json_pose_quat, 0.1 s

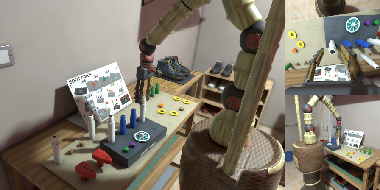R 490 -19 206, -1 3 -100, 3 100 3, 64. Camera -84 816 741, 51 -73 -45, -80 -60 6
{"arm": {"position": [0.490, -0.019, 0.206], "rotation": [0.004, -0.013, -1.000, -0.013], "gripper": 0.064}}

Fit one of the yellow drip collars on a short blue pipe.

{"arm": {"position": [0.490, -0.021, 0.237]}}
